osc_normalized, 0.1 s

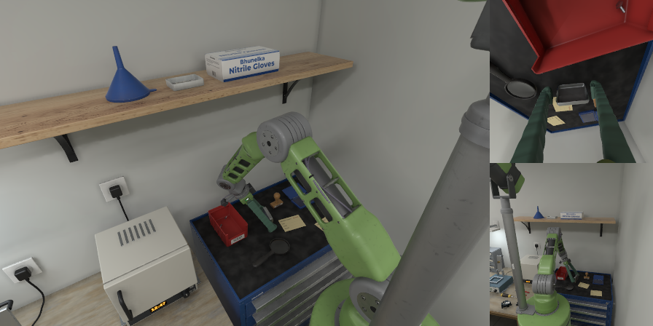R 640 -82 36, -9 -49 -87, 98 -17 0, 107. Camera -42 421 902, 72 -42 -55, -53 -85 -3

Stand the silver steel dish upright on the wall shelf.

[0.002, 0.009, -0.004, -0.092, 0.014, -0.001, -0.52]
